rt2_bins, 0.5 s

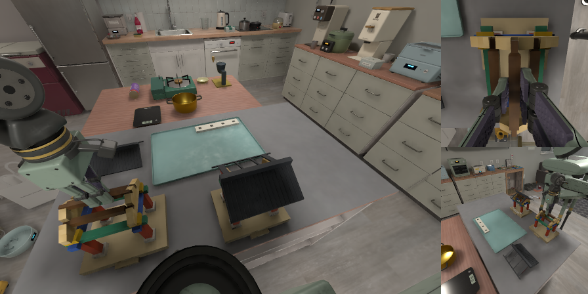R 483 177 1017, 1 1 -100, -100 2 -1, 13. Base. Camera 234 -25 1338, 68 -21 -70, -30 -95 0

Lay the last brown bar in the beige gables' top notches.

0 128 128 120 128 128 128 240 128 128 128
